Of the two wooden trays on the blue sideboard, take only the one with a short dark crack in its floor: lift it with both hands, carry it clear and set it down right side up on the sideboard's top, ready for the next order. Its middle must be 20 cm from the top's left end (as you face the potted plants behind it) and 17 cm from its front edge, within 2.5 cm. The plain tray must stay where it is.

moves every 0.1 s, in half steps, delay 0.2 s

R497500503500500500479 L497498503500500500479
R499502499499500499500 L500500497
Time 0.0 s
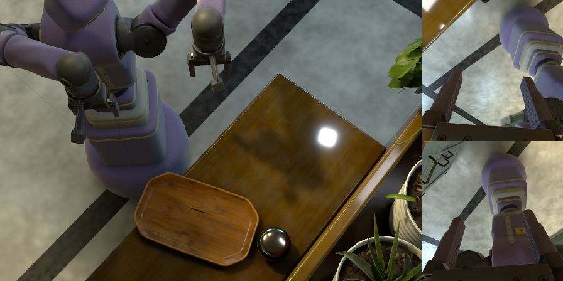C567 R436739364500600500400500492068e390709391 L496748395500600500400500493068e497718449

R500506494496500499500 L503504487497500500500
R505514483492500501500 L508512470493502499500
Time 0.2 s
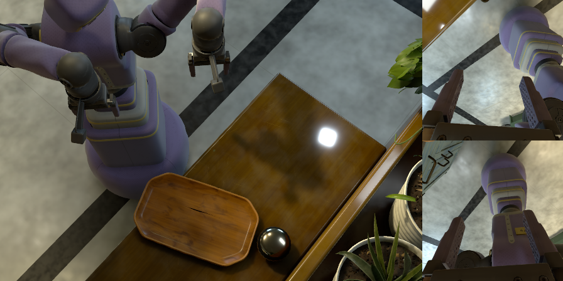C567 R436739364500600500400500492056e390709391 L496748395500600500400500493051e497718449

R510524471487500502500 L514518451491502498500
R513534461482502500500 L521524431489502498500
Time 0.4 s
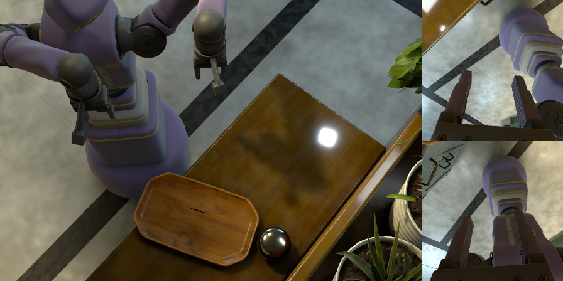C567 R437741361500600496400500492047e390710391 L498750390500600497400500493047e498718447

R516540452479502500500 L525528415484504497500
R517542448476500500500 L527530409483504495500
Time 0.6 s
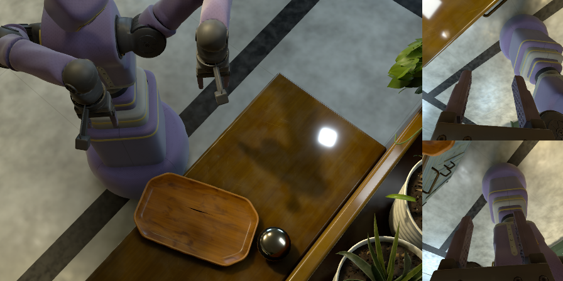C567 R439745356500599488400499493047e391711390 L500753382500600493400500494047e500718442

R519542445475500502500 L530532406483504495500
R518542446475502502500 L530532406481504497500e504504429
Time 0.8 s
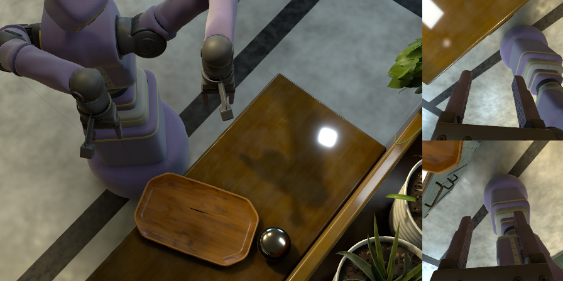C567 R441749351499598482400498493047e393713388 L503755374501599488400501495047e501718435

R518542446474502499500 L528532405481504497500
R518542446474500499500e521534476 L528530405481506497500
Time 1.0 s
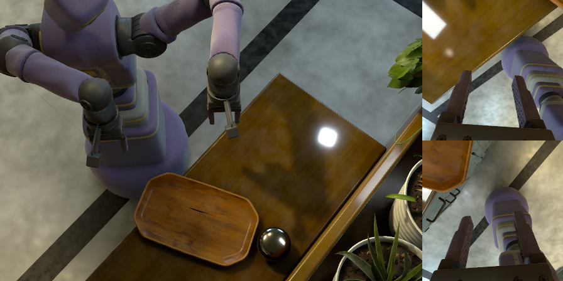C567 R443754345498596473400497494047e396715387 L506759363502598483400501497047e502719428

R518542446476500500500e525542472 L528530405481506497500
R521542446476502500500e527546476 L527532406481504497500
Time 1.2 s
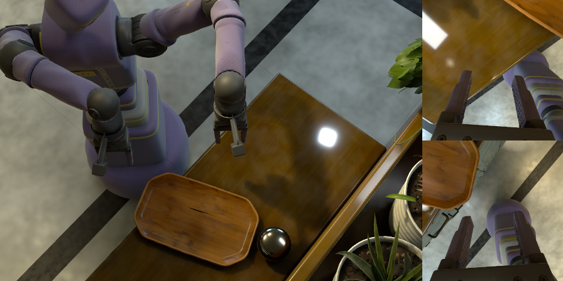C567 R446760337498592462400496495047e398718385 L511764350502597475400502499047e502720420

R520542448473502500500e530548476 L527530406483504495500
R517538451475502502500e528554477 L527528409483504495500
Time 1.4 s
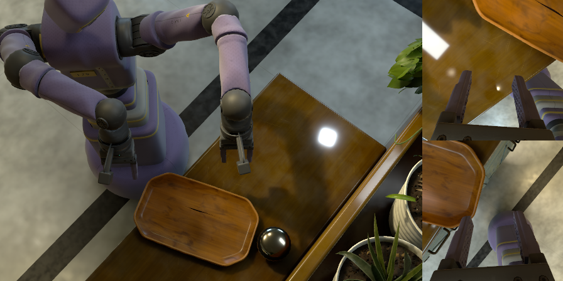C567 R448763332498590456400495496047e400722382 L513766342503596471400503500047e501722412

R514536454477500501500e527556479 L523526416483504495500
R513530461482500500500e526550489 L520522429486504498500e483560426
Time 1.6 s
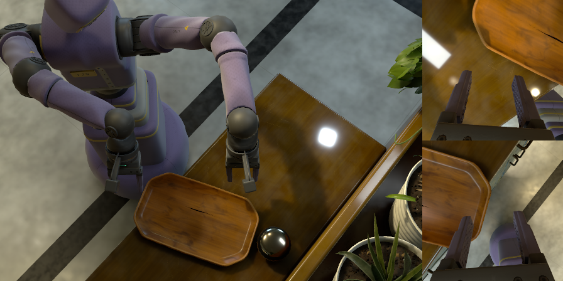C567 R450768326497585448400494497047e403727380 L516770332504594465400504501047e500726403

R510524471484502500500e524546492 L515516444489502498500e480564432
R506516481487500499500 L511514464490500499500e478548446
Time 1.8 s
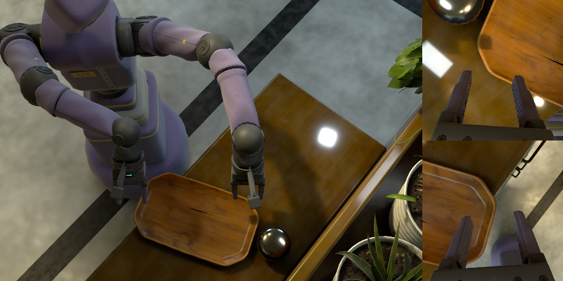C567 R452772321497581442400494497047e405732379 L519772323504592461400505503047e498731396

R501510490493500499500 L504508480
R497504497 L497502492496502499500
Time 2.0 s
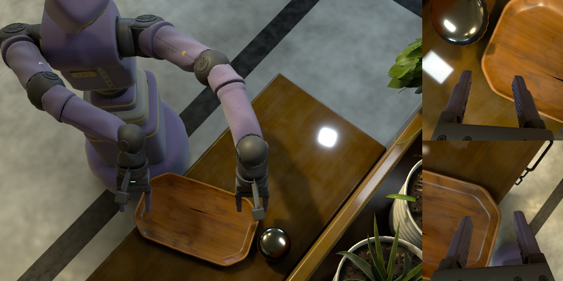C567 R454774318497578438400494498047e406735378 L521775318504590458400505502047e496736391

hold
hold
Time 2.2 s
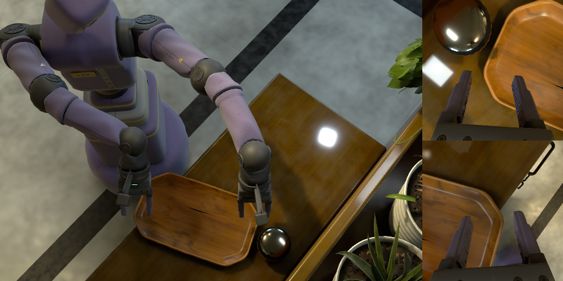C567 R454774317497578437400494498047e407736378 L521775316504590457400506503047e494738388

hold
hold
R493512505499500499500 L495512509
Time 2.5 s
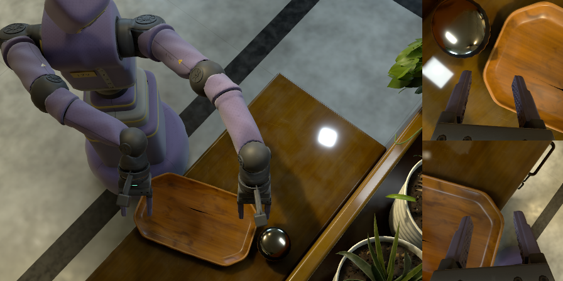C567 R454774318497578437400494498047e407736378 L521775316504590456400506503047e494738388

R495526506 L494526510
R495536506e501526487 L494534510
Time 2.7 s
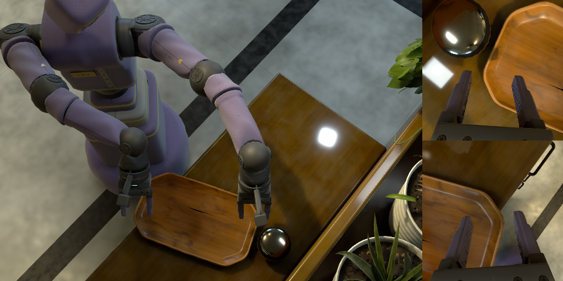C567 R454775318497578437400494498047e407736378 L521776316504590456400506503047e495738388

R495540506e499532486 L495538509
R495536506e502530489 L495534509
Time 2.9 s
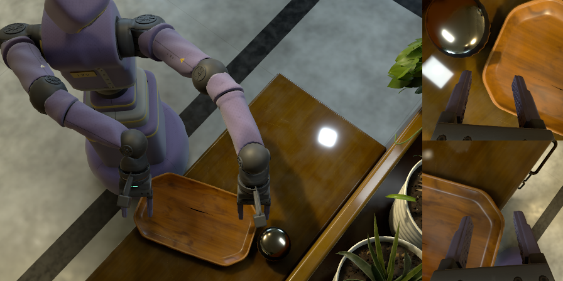C567 R454781318497578437400494498047e406738376 L521781317504590456400506503047e497739390

R495528506 L495528509
R495518506 L495516506
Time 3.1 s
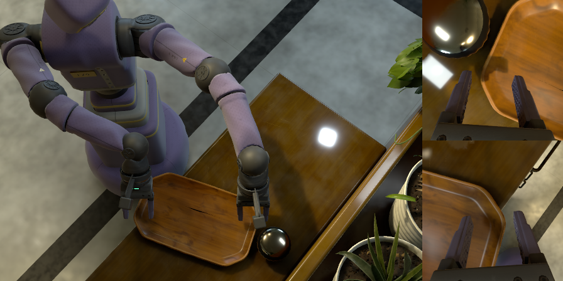C567 R454784318497578437400494498047e405740375 L521784317504590456400506503047e498740391

R495508503500500500475 L495508506500500500475
R496504504 L495504506
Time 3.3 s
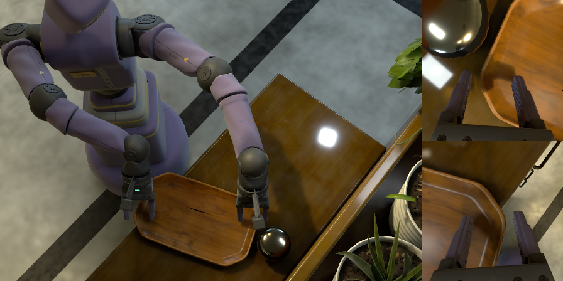C567 R454786318497578437400494498047e405741375 L521786317504590456400506503047e498740391

R496502504 L495502506
R500502506499500499500 L492500506500500500500
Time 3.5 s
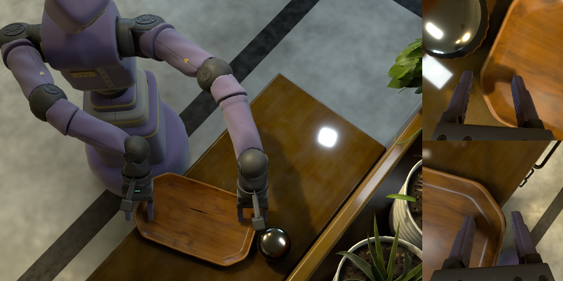C567 R452787317496577437400493499026e405741375 L522787317505590456400507503026e498741391

L486500504
hold
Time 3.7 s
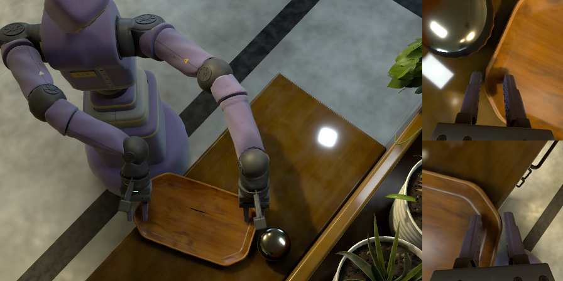C567 R452787317495577436400493499025e405741375 L522787317505590456400507502025e498741391

hold
hold
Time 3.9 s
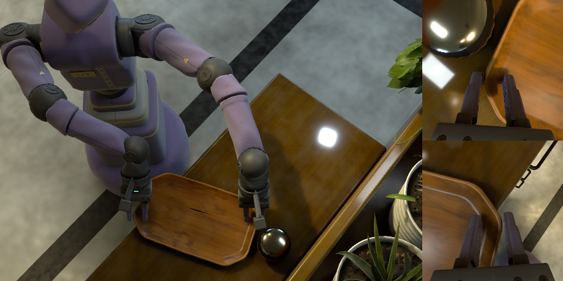C567 R452787317495577436400493500025e405741375 L522787317506590456400507502024e498741391

hold
R507494507 L486494504
R507488507 L486486504
R505472507 L485470505
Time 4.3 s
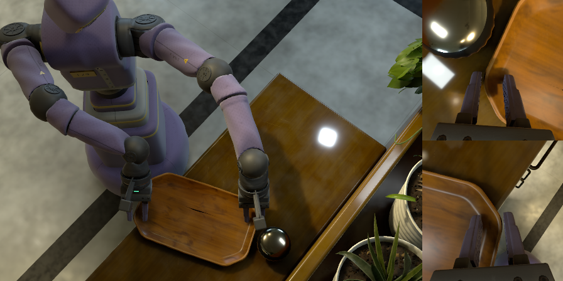C567 R452787317495577436400493500025e406742375 L523787317506590456400507502025e498741391

R503460508 L482456505
R503452508 L482450505
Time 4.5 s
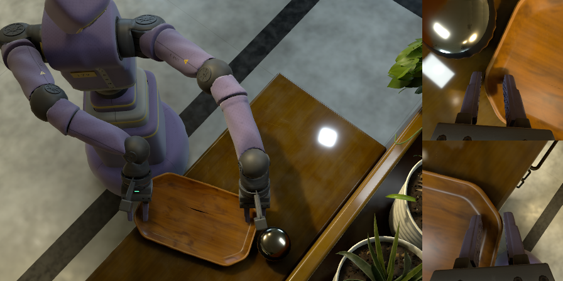C567 R453784317495577437400493500025e405740375 L523785317506590457400507502024e498740391

R505450507 L483448504
R506460508 L485460505
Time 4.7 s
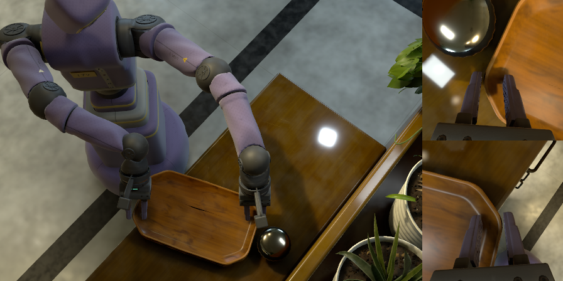C567 R452779317495577436400493500025e405738376 L523780317506590457400507502025e497738390

R506474508 L485474505
R505486507 L482484505
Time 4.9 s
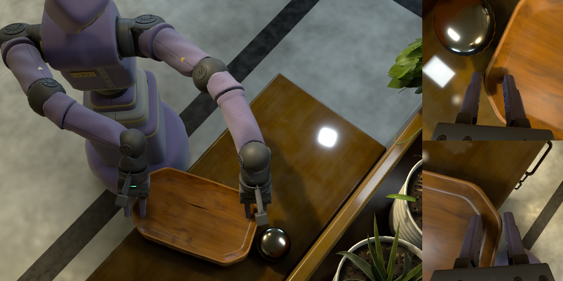C567 R453775317495577437400493500025e406737377 L523775317506590457400507502025e495738389

L482492505
hold
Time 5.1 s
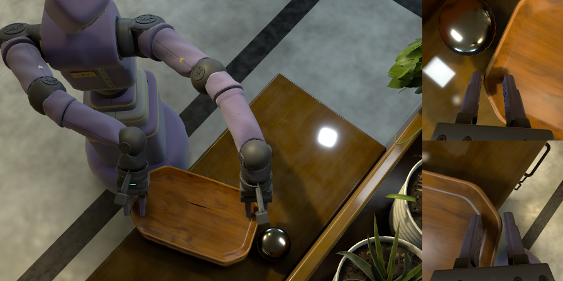C567 R453773317495577437400493500025e406737377 L523774317506590457400507502025e495737389

hold
R511498521501496493500 L491498519
R520498534501494490500 L501498538499498501500
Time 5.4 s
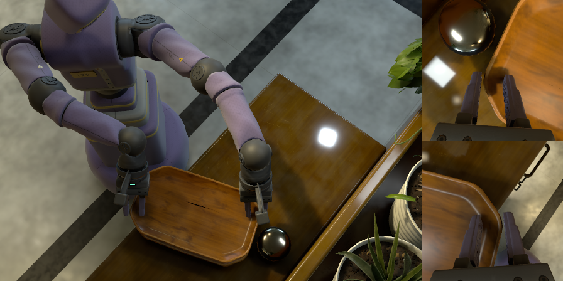C567 R452773317495577437400493500025e406737377 L523774317506590457400507502025e495737389

R531496549499492486500 L511496560499496501500
R538496563499490480500 L519494575500496503500
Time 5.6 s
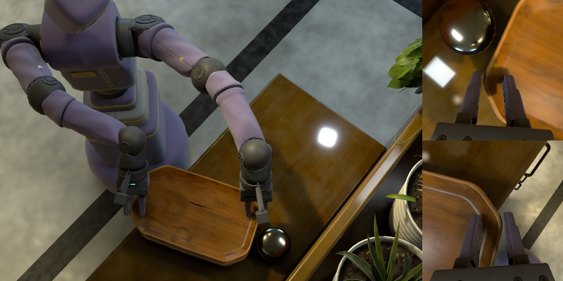C567 R453773319497577437400495499025e405735377 L524774319506590457400507502024e498735394

R542496570500490476500 L522496584500494503500
R545496570501490474500 L525496586500492503500
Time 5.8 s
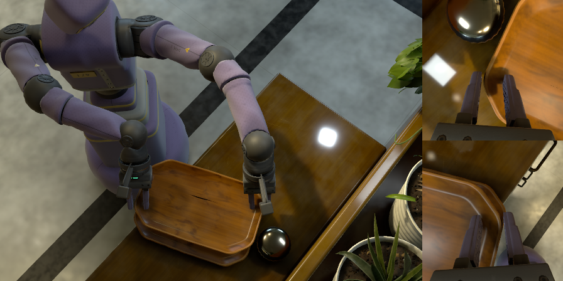C567 R458773326504577436400501496025e403732377 L528774328507590456400507499024e503733402

R545496570501488477500 L527496588500494503500
R545496570501488477500 L525498586501494501500
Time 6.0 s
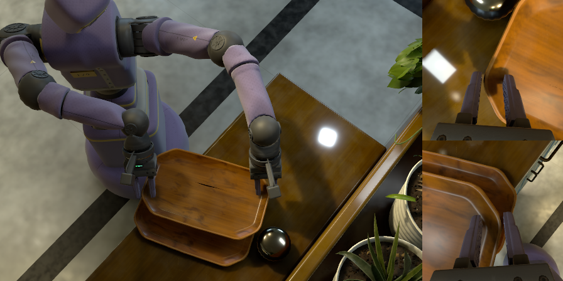C567 R461773331510576436400508494025e402730378 L531774335508590456400507497025e508734411

R544498565501490477500 L522498581501494501500
R539498559503490479500 L520498574500494503500
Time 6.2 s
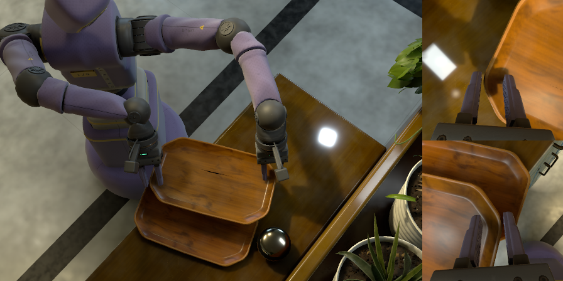C567 R465773338517576437402515491025e401728379 L535774344509590456400507494024e512737420

R536502553503492481500 L517504566500494503500
R533506548502492483500 L512510556
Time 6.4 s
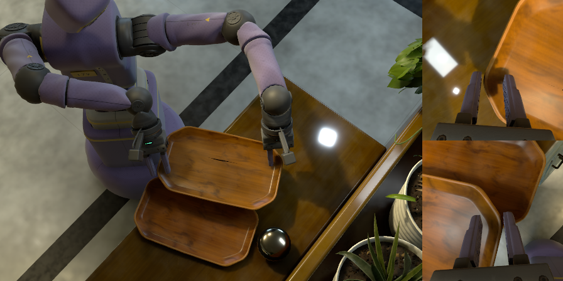C567 R469773345524574438403522488025e402727380 L539773352511590457401508491025e514742426

R526514539502492486500e509506502 L506516545e509610492
R522524533502494489500e517508505 L501526538501498501500
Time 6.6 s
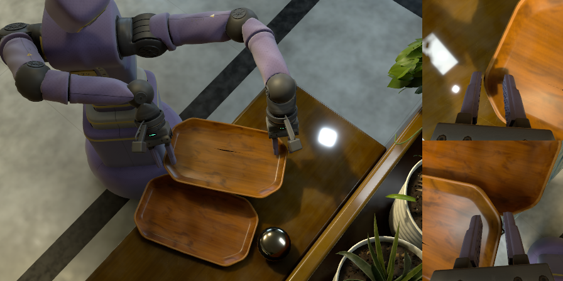C567 R472773350529573439405527487025e403727381 L542774358512590457401507489024e516750429

R520534526501494490500e520516502 L499538531
R518538522501494490500e514530491 L499544526500498503500
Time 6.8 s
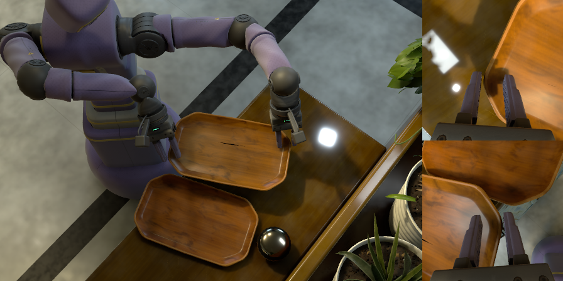C567 R474775353533573440406531485025e404727381 L543776362512589457401507489025e516763427

R512540516e512540484 L494542519
R509538511 L491538510
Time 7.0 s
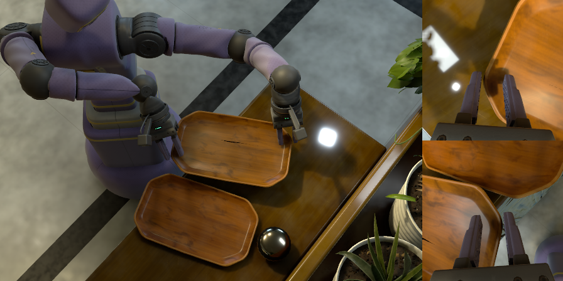C567 R475780355535572440407533484025e405729380 L545780365513590457401508487025e515770427

R509528508 L488530505
R507518507 L489520504
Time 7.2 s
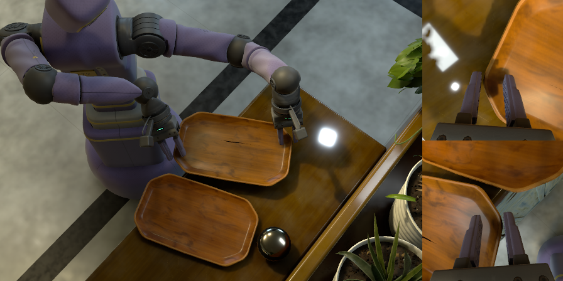C567 R476784356536572440407534484025e406732379 L545785366513589457401507486025e514774427

R507508507501498496507 L489510504500502503507
hold
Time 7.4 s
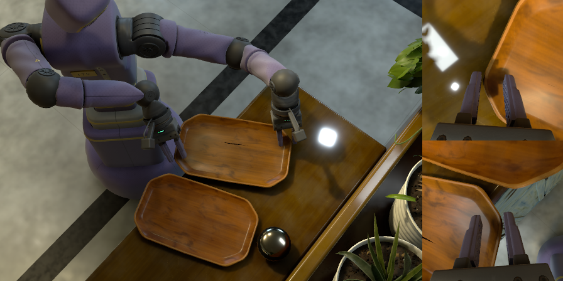C567 R476787356536572440407533484025e406733379 L545788367513590457401508486025e513776428

hold
hold
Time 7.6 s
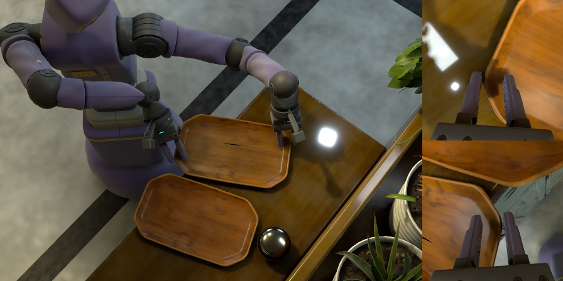C567 R476788356536572440407534484025e406733379 L545789367513590457401508487025e513776428

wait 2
R506498505500496497517 L489500501500502503517
hold
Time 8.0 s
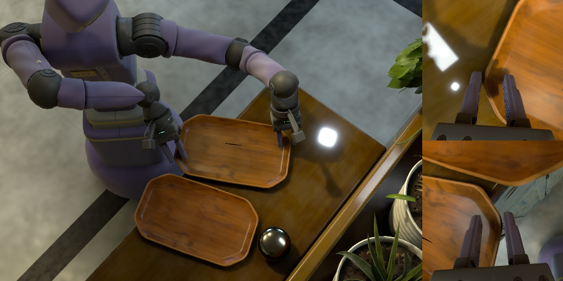C567 R476788356536572440407534484025e406733379 L545789367513590457401508487025e513776428

hold
hold
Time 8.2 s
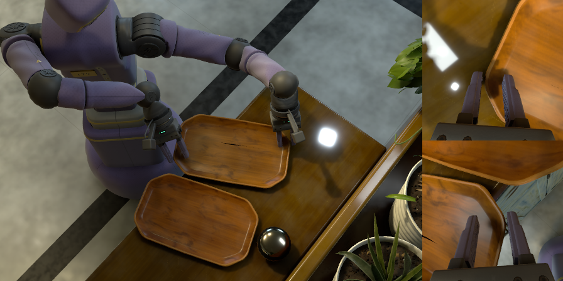C567 R477788356538571441408535483042e407734379 L544789366512590457401507487029e513776428

hold
hold
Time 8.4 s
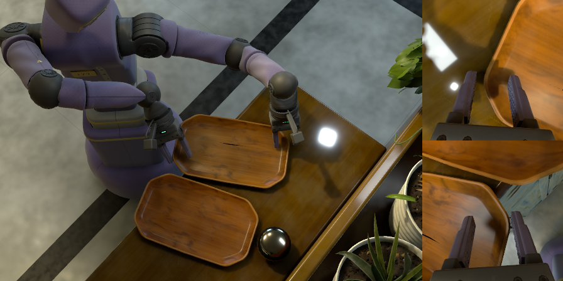C567 R477788356538571441408535483042e407734379 L544789366511590457401507487042e513776427

R497496503 L497494503499498501500
R495492506501500499500 L497488503497496503500
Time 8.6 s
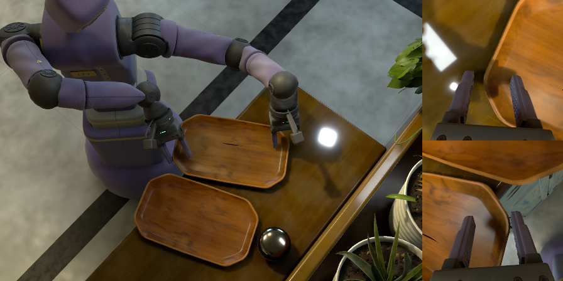C567 R477788356538571441408535483042e407734379 L544789366511590457401506487042e513776427

R492488509503498497500 L496482504498492506500
R488484511504498496500 L496474504495488509500
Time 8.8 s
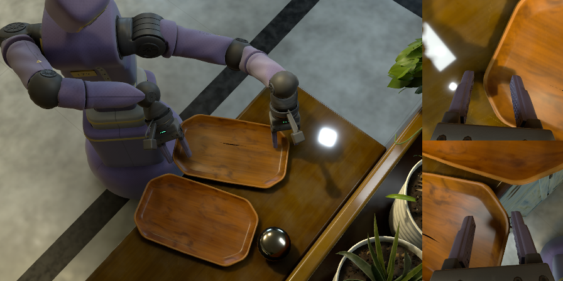C567 R477787357538571441408535483042e406733379 L544788366511590457401505486042e514776427

R487482512505496494500 L491474508492482515500
R487484512507494493500 L484478512488478519500
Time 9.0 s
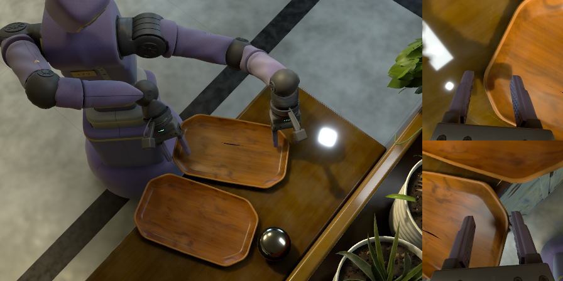C567 R476785358541572443409538482042e404732378 L544785367509589455402500480042e514774427

R485488508508494491500 L478484518488476519500e497512513
R483494501511492488500 L476492521488474519500e496514520
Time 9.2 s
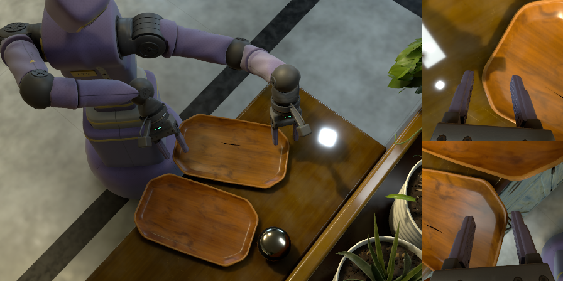C567 R475784359543572446410540481042e401731377 L543783368507588453404493473042e514775427

R484500497512492487500 L477496523487474521500e494520519
R487504497515490486500 L477498523489474522500e493522517
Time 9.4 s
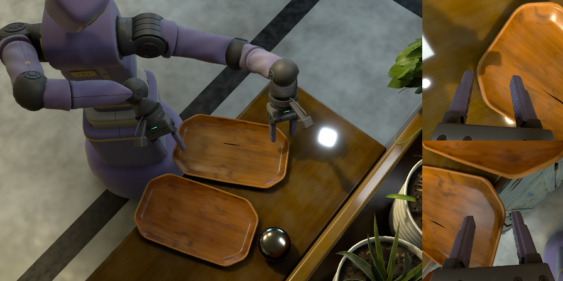C567 R473783359548572450413545481042e397731375 L540782370506586450408485464042e513777429

R490504496516488485492 L477496523489474522492e493520517
R491504495516488482500 L477496523487474521500e491518519
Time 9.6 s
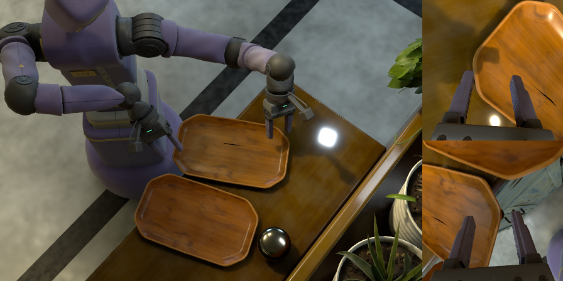C567 R472784358553572456416550480042e393733373 L538782372504584446413476456042e512780431

R493506496517486481484 L477496523487476521484e490518520
R493504499520486480500 L479496521489476522500e490518520
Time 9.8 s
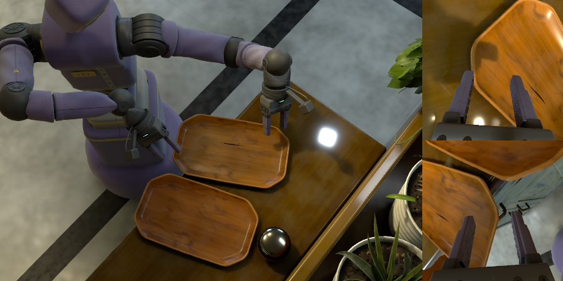C567 R471785357562570465422559479028e389735370 L535782375503581441423465448035e511783434

R493504499520486480493 L479498521489474522487e489516522
R494504500519486479500 L479498521489474522500e487518523
